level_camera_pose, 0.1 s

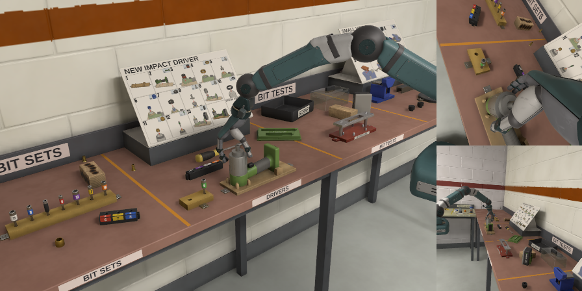R 35 579 1245, 29 94 -19, -85 35 40, 78, tips 16 0 125, 22 93 125, 4 93 126. Base. Camera 690, -2 40 92, 100 4 0
R509645561529594481415535540078t500500500i500500500m500500500 B500500500

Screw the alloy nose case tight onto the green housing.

R510645560513599508402512514075t500502500i500496500m500497500
